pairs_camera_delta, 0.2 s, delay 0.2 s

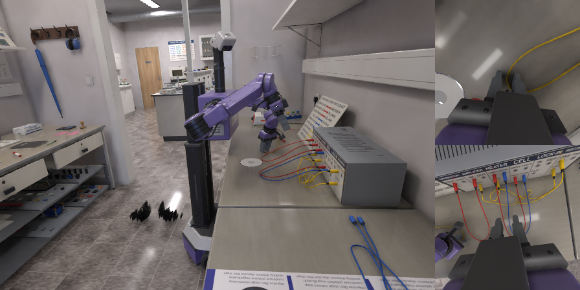R 296 -80 1043, 47 85 22, -14 32 -94, 23. L 269 25 1377, -9 83 56, 87 -20 44, 25. Base. Camera 486, -6 -95 -31

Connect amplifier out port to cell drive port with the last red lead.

R: position x=+0 y=+0 z=+0 | L: position x=-1 y=-15 z=-5 rotation rx=+0.0 ry=-0.5 rz=-0.1 | base forward=+0 left=+0 turn_left=+0.0
